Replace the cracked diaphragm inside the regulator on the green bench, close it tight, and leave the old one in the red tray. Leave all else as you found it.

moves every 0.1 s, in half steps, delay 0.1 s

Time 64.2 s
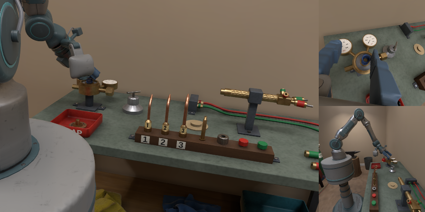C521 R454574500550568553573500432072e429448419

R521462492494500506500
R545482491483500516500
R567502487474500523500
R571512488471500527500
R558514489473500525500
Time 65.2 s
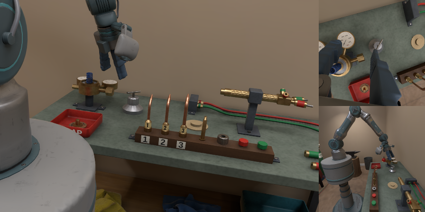C521 R479574496520596521573500431072e453445416

R566524483467498534500
R561522485472498529500
R548518488481498519500
R524508491491500510500
hold
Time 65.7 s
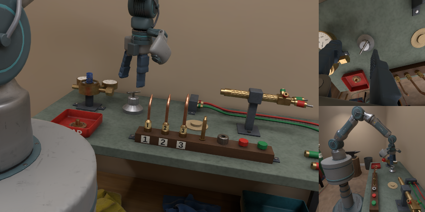C521 R492580493500600500573500432072e467455422

R499496497
hold
hold
R497524501501498498500
R497550503
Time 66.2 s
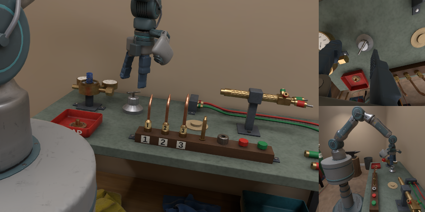C521 R492580493500600500573500432072e467455422

R495570503
R497566503500500500500
R493552502
R491532503
R491514501
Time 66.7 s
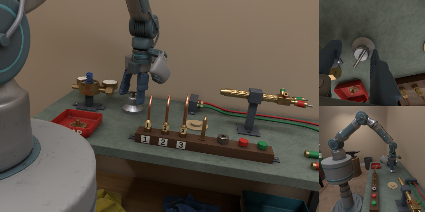C521 R491595495500600500574500432072e469464428

hold
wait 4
R497496497
hold
hold
hold
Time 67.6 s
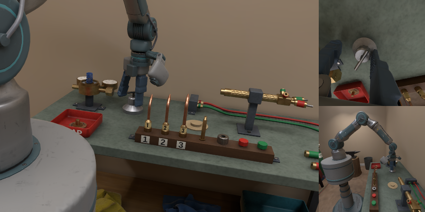C521 R490597495500600500574500432072e468465429

R498496499500500500460
R498496499500500500460
R499498497500500500460
R499498497500500500460
R499498497500500500463
hold
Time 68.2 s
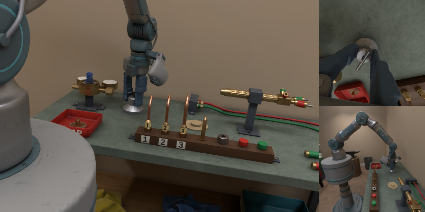C521 R490596495500600500574500432037e468465429

hold
hold
R497476497
R497452497500504500500
R490420499502510501500
R480402496502518501500
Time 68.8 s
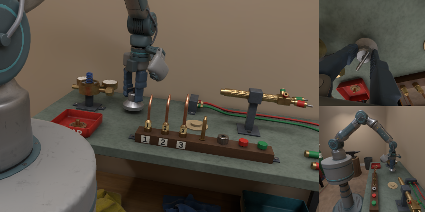C521 R490589495500600500571500430037e467461426

R463396497500524500500
R449402497500528500500
R432416498499530502500
R419426498499530502500
R406440498499530502500
